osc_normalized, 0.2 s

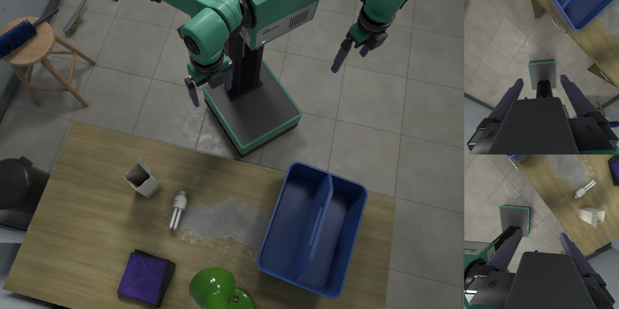R 289 -358 398, 0 0 -100, 0 -100 0, 80. L 391 -12 406, 0 0 -100, 0 -100 0, 80. Camera 643 -511 1130, -25 15 -96, 52 86 0

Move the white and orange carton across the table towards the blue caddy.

[0.001, 0.003, -0.065, 0.000, 0.000, 0.000, -1.00, -0.004, 0.000, -0.061, 0.000, 0.000, 0.000, -1.00]
